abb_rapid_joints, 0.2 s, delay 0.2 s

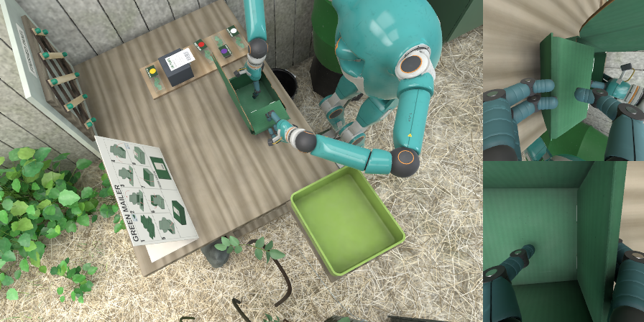R joints 136 57 -122 110 -86 56 -14, 513 -160 24, 21 -9 -97, -1 -100 9, 86, tips 0 -51 145, 12 51 147, -12 52 146. L joints 85 71 -63 103 -58 40 -54, 538 73 83, 16 -80 -57, -3 -59 81, 23, tips 0 23 129, 12 -19 129, -12 -14 125. Torso joints 414. Base. Camera 817 657 1254, -9 -39 -92, -89 45 -11
T_ROB_R: MoveAbsJ [136.3,56.7,-121.7,110.2,-85.6,56.0,-14.5], vmax, fine, tool0;
T_ROB_R: g_MoveTo 85.7;
T_ROB_R: Set_thumb [0.0,-51.4,145.5];
T_ROB_R: Set_index [11.5,50.9,146.6];
T_ROB_R: Set_middle [-11.5,52.0,146.4];
T_ROB_L: MoveAbsJ [84.6,71.2,-62.7,103.4,-58.3,39.8,-53.8], vmax, fine, tool0;
T_ROB_L: g_MoveTo 22.8;
T_ROB_L: Set_thumb [0.0,23.1,129.5];
T_ROB_L: Set_index [11.5,-19.4,129.0];
T_ROB_L: Set_middle [-11.5,-14.2,124.9];
Set_torso [413.9];
Set_base [0.0,0.0,0.0];

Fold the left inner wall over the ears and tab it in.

T_ROB_R: MoveAbsJ [136.0,55.2,-122.2,109.7,-86.0,56.7,-13.9], vmax, fine, tool0;
T_ROB_R: g_MoveTo 90.3;
T_ROB_R: Set_thumb [0.0,-55.6,145.9];
T_ROB_R: Set_index [11.5,51.3,146.6];
T_ROB_R: Set_middle [-11.5,52.2,146.4];
T_ROB_L: MoveAbsJ [97.7,67.1,-74.5,105.9,-73.4,39.0,-34.8], vmax, fine, tool0;
T_ROB_L: g_MoveTo 29.9;
T_ROB_L: Set_thumb [0.0,23.1,129.6];
T_ROB_L: Set_index [11.5,-22.0,130.9];
T_ROB_L: Set_middle [-11.5,-25.9,133.2];
Set_torso [412.9];
Set_base [0.0,-0.2,0.0];
